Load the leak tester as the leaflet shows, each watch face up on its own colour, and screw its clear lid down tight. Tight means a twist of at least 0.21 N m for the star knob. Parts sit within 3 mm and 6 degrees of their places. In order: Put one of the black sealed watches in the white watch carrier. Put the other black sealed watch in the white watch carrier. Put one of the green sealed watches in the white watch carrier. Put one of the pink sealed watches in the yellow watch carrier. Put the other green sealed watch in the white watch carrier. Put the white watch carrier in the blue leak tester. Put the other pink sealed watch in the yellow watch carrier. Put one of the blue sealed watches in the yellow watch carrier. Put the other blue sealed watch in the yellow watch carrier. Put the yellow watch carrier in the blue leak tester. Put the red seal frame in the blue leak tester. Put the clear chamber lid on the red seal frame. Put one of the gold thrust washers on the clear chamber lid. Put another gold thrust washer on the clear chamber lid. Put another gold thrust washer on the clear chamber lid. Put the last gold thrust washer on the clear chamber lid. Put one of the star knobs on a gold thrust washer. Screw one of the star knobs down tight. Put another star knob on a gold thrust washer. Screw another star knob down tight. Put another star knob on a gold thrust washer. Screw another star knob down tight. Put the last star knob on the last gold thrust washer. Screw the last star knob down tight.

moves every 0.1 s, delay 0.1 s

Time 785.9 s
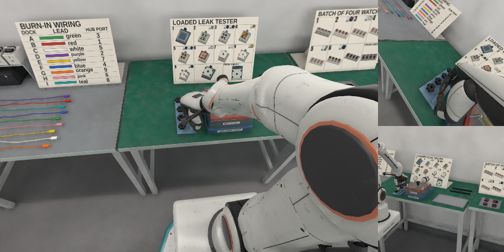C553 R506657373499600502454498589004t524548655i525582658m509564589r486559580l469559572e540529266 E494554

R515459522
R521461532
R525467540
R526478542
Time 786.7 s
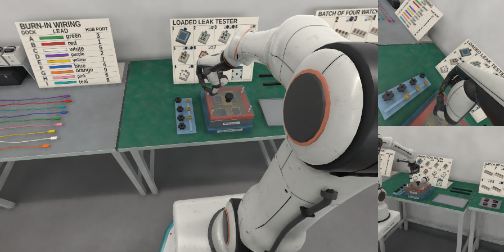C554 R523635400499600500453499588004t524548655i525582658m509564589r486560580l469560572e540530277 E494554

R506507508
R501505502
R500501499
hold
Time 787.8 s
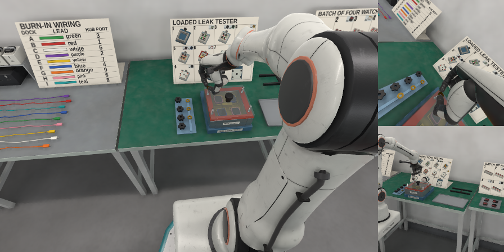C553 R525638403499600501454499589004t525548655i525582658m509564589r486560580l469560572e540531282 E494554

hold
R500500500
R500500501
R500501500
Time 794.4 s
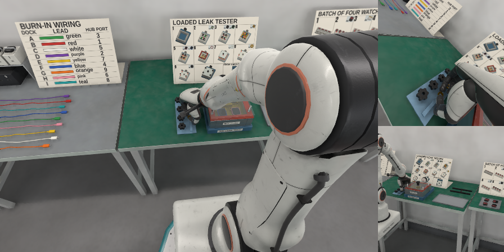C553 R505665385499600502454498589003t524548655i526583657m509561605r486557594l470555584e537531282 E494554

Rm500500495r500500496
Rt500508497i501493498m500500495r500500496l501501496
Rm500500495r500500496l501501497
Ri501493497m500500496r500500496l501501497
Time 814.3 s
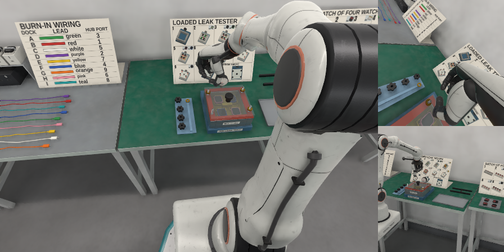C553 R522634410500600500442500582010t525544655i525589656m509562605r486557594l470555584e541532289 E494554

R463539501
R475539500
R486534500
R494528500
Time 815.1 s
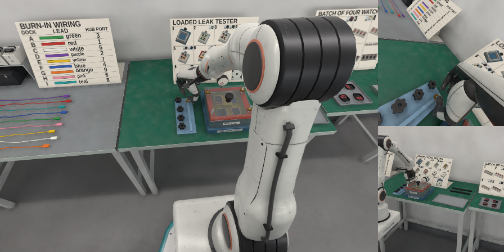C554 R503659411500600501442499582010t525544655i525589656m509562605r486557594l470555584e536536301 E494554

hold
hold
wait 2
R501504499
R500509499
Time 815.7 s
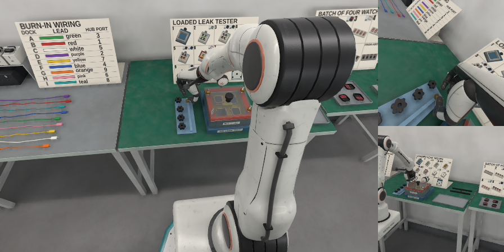C554 R503660411499600501442499582010t525544655i525589656m509562605r486557594l470555584e536536301 E494554

R500511499
R500509499
R501505499
R500503499
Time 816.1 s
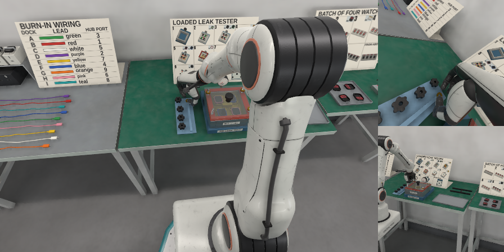C554 R503664411499600501442499582010t525544655i525589656m509562605r486557594l470555584e536538304 E494554

hold
hold
hold
R501499499t500505500i501495500
hold
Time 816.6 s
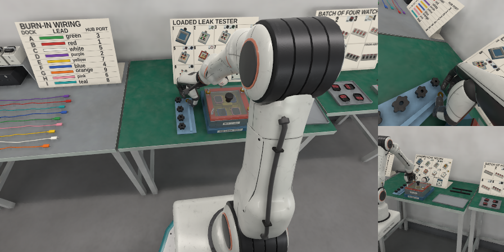C554 R503665411499600501442499582010t525544655i525589656m509562605r486557594l470555584e535538304 E494554

Ri501495500
Rt500502500i500495500
Rt500502500i500495500
Rt500499499i500499499
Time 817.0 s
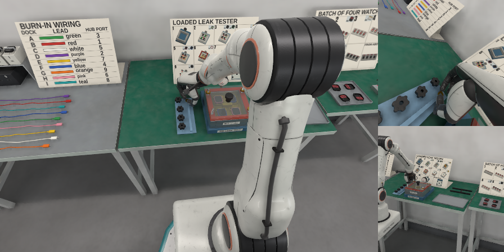C554 R503665411499600501442499582003t525549655i526584657m509562605r486557594l470555584e535538304 E494554

Rt500502498i501497498m500500498r500500498l500500498
Rt500506496i501495496m500499495r500500496l501500496
Ri501494497r500500496l501501496
Rt501508497i501493497m500500495r500500496l501501496
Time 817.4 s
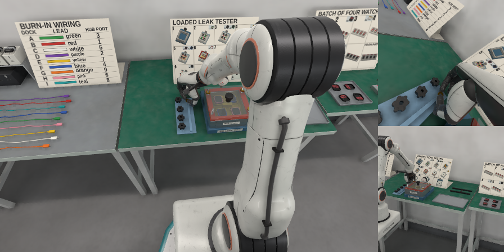C554 R503665411499600501442499582003t524548654i526583656m509562603r486557592l470556582e535538304 E494554

Rm500500495r500500496l501501496
Rr500501496
Rm500500496r500501496l500501497
R500495499m500500496r500501496l500501497
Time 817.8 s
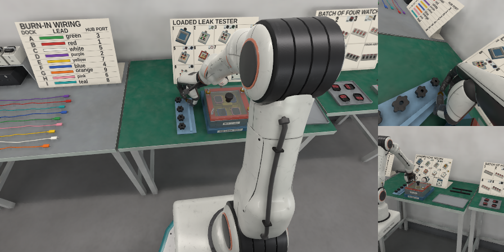C554 R503665411499600501442499582002t524549655i526583657m509561596r486557586l470557577e535538304 E494554

R501487499
R502477497m500501496r499501496l500501497
R505468494
R509461487
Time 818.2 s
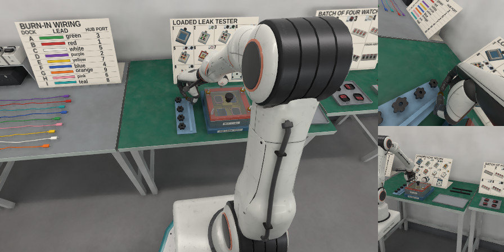C554 R503660410499600501442498582003t524549655i526583657m509562592r486558582l470558574e536536301 E494554

R516456478m500502498r500502499l500501499
R524458467499500500500
R531464458
R533475453r499502499
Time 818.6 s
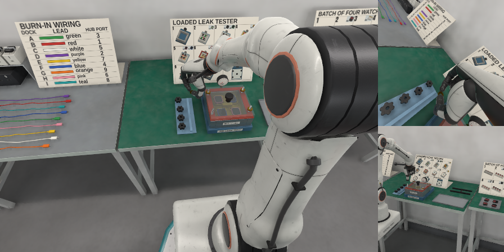C553 R509642401499600502443497582004t525549655i526583657m509564589r486560580l469560572e539531284 E494554

R533485454
R529495460
R524501466
R517506476
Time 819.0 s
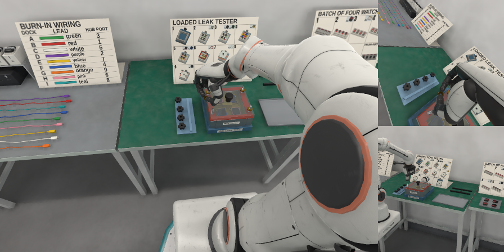C553 R523634383498600503443496582004t525549655i526583657m509564589r485561579l469560572e539529262 E494554

R510509486
R505509494
hold
hold
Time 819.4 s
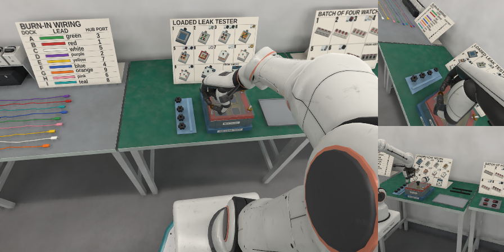C553 R528638376499600502443498582004t525549655i526583657m509564589r485561579l469560572e538530258 E494554

R500500499
R500500499
hold
hold
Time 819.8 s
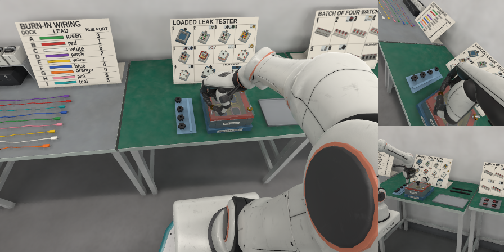C553 R528638375499600501443499582004t525549655i526583657m509564589r485561579l469560572e538530258 E494554

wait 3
R501501499
R501502499
R501503499
hold
R501501500
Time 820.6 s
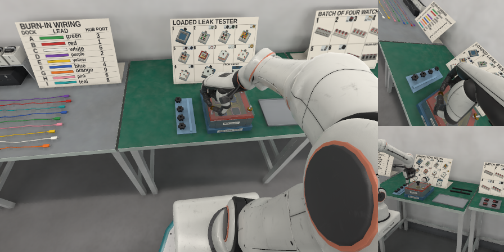C553 R528639375499600501443499582004t525549655i526583657m509564589r485561579l469560572e538530259 E494554

R501501501
R500501501
R500501501
R500501500
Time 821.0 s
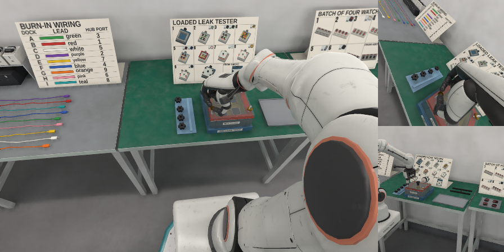C553 R528639375499600501443499582004t525549655i526583657m509564589r485561579l469560572e538530259 E494554

R500501499
R500502499
R501504499
R501505499
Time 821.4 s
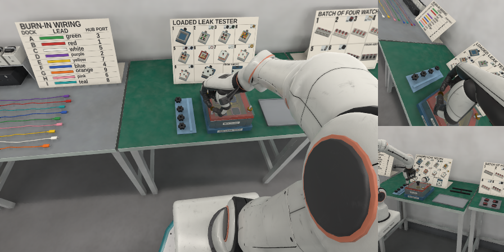C553 R528640375499600501443499582004t525549655i526583657m509564589r485561579l469560572e539530260 E494554

R500505500
R500505500
R500505500
R501505499
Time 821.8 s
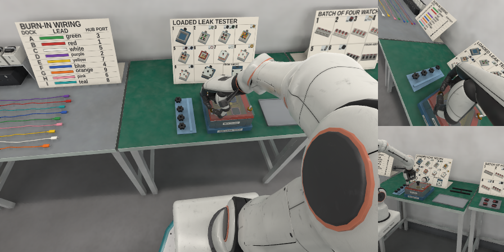C553 R528643375499600501443499582004t525549655i526583657m509564589r485561579l469560572e539530261 E494554

hold
R500501500
hold
hold
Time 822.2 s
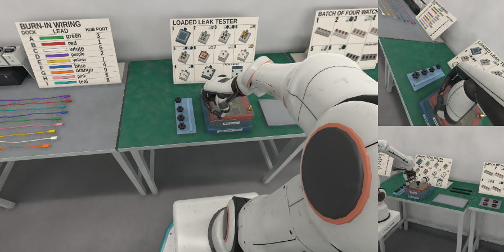C553 R528644375499600501443499582004t525549655i526583657m509564589r485561579l469560572e539529262 E494554

Rt500506498i501493497
Rt500502499i500497499
Rt500499500i500501500
hold
Rt500498500i500503500
Rt500496500i499505500m500499505r500498503l501498503
Rt500497500m500498510r501496505l500498505
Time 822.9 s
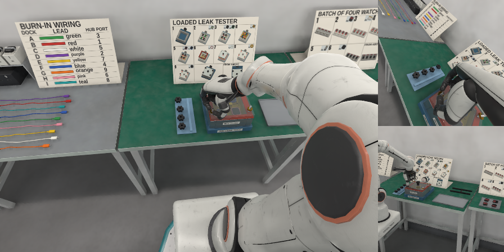C553 R528644375499600501443499582007t524547655i525585657m509564589r485561579l469560572e539529262 E494554

Rm500497511r500497509l501497508
Rm500499509r500500506
Rm500500503r500500504l501500504
Rm500500503r500500503l501500502
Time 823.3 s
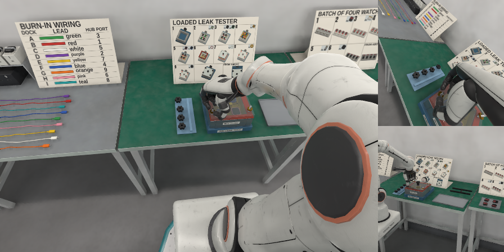C553 R528644375499600501443499582009t524544655i525589657m509561602r486558588l469556580e539529262 E494554

R501495499m500500503r500500503l500500502
R500489499r500500503l500500502
R499482500r500500503l500500502
R498479500m499501501r500499502
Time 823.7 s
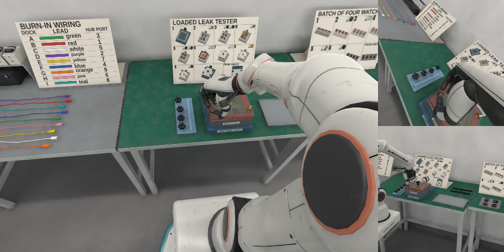C553 R528640375499600501443499582009t524544655i525589657m509561604r486558592l469556583e538530259 E494554

R495482499l501499501
R493488499l501499501
R495493499
hold
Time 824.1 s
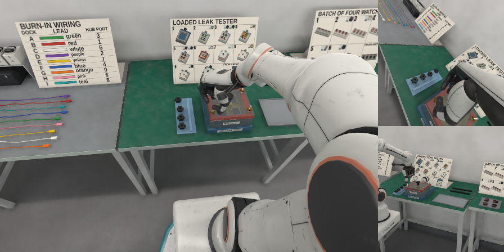C553 R526635375499600501443499582010t524544655i525589657m509562605r486557594l470555584e538530256 E494554

hold
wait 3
Rt500497504i499505506
Rt500482517i497522518
Rt500466522i495543520
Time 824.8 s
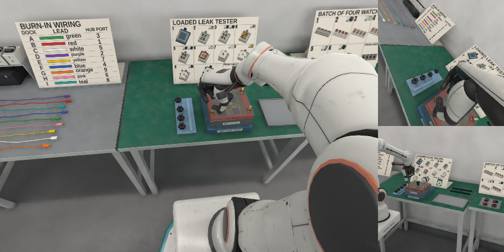C553 R525634375499600501443499582014t524542658i524593662m508562605r486557594l470555585e538530256 E494554

Rt499453515i498549510
Rt499460504
Rt498476498i502514498
Rt498490498i501503499
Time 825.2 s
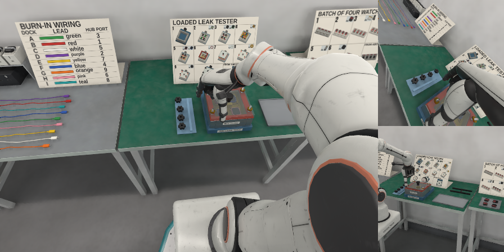C553 R525634375499600501443499582093t523490677i521647677m508562605r486557594l470555585e538530256 E494554

hold
hold
R497496500500498500500t500503501i500497501
R494493499500496500500t500508501i500492500
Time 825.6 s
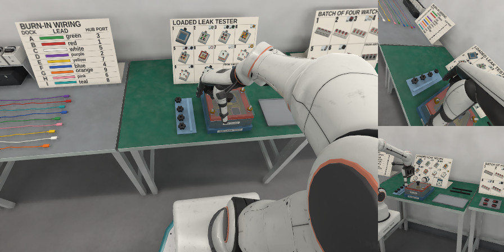C553 R525634375499600501442499582097t522485675i522645677m508562605r486557594l470555585e538530256 E494554

R488493498500492500500t500513501i500489500
R481495498500489500500t500513500i500489499
R473500497499486500500t499511500i499489500
R466505496499483500500t499512500i499487500
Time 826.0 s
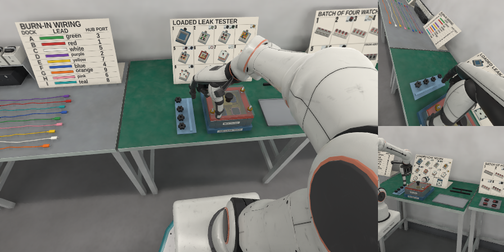C553 R518632374500600501432499573075t522500677i522631678m508562605r486557594l470555585e539530257 E494554

R462515495500481500500t500513500i500486500
R461524495500480501500t500511500i500488500
R468532496500483501500t500510500i500488500
R478534497500487502500t500510500i500488500
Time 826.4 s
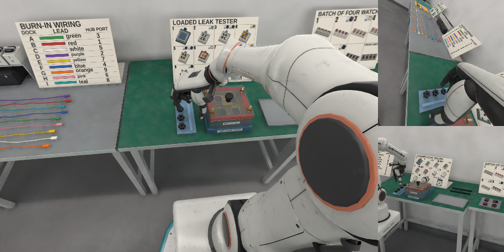C553 R502640373501600500414501550052t521514677i521614678m508562605r486557594l470555585e540529266 E494554

R487531498500493502500t500510500i500488500
R494526499t500510500i500488500
R498519498500500501500t500510500i500490500
R501512499t500510500i500495500
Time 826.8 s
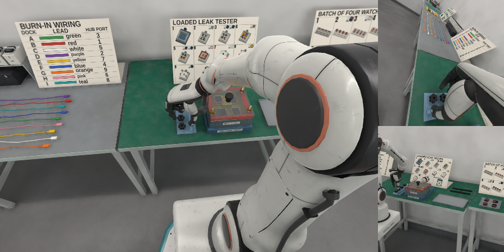C553 R497653372501600500409501542032t521527677i521599678m508562605r486557594l470555585e538530277 E494554

R501506499t500500499
Rt501506498i501491498m500500499r500500498l500500499
Rt500502500i500498500m500500501r500500501l501500500
Rm500500501r500500501
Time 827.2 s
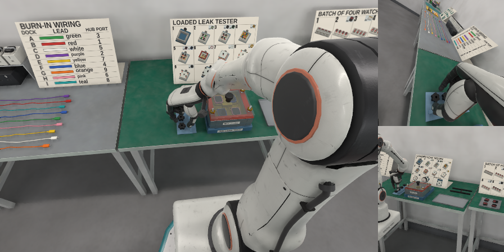C553 R497655372500600500409500542022t522534675i522592677m509562604r486557593l470555584e538530279 E494554

Rt500502501i499503501r500500501l500500501
Rt500502500i500498500
Rt501512498i501488497m500500497r500501497l500501497
Rt500502500i499500500m501500500r500500499l501500500
Rm500500501r500500501
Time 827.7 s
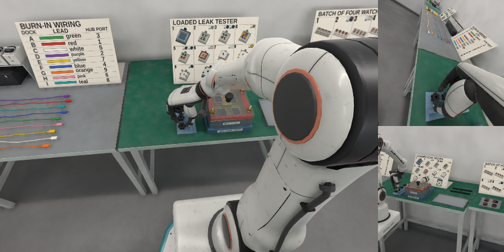C553 R497655372500600500409500542012t522542676i523588677m509562604r486557592l470556583e538530279 E494554

hold
hold
R500505500i500501500
R500511500
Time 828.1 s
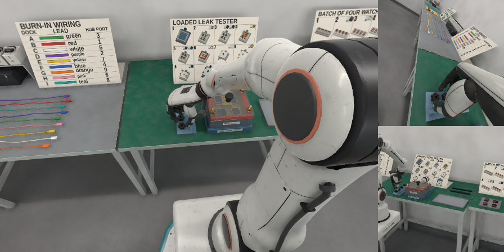C553 R497655372500600500409500542018t522539676i521594678m509562606r486557594l470555585e538530279 E494554

R500512500500499501500
R500510500
R501507500
R501504500
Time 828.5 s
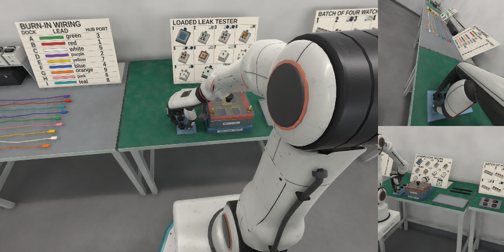C553 R497660372500600500409500542018t522539676i522594678m509562606r486557594l470555585e538531283 E494554

R501501500
R500500499
hold
hold
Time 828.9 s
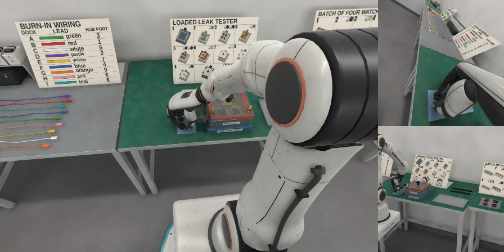C553 R497661372500600500409500542018t522539676i522594678m509562606r486557594l470555585e538531284 E494554

Rt500502500i500497500
Rt500505500i500495500
Ri500495500
Rt500504500i500495500
Rt500499500i500497500
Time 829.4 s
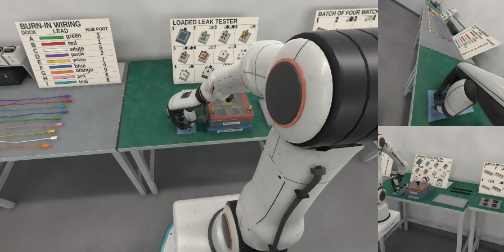C553 R497661372500600500409500542012t522542677i522590678m509562606r486557594l470555585e538531284 E494554

Rt500503499i500495499m500500499r500500499l500500499
Rt500508498i501492497m500500496r500500496l500500497
Rt501512497i502490497m500499495l501500496
Ri501491497m500500495r500500496l501501496
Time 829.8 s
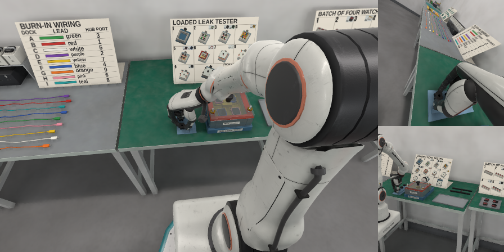C553 R497661372500600500409500542011t521542676i522587678m509562603r486557592l470555583e538531284 E494554

Rt501512497i501491497m500500495r500500496l501501496
Rm500500496r500500496l501501496
Rm500500496r500501496l500501497
Rm500500496r500501496l500501497
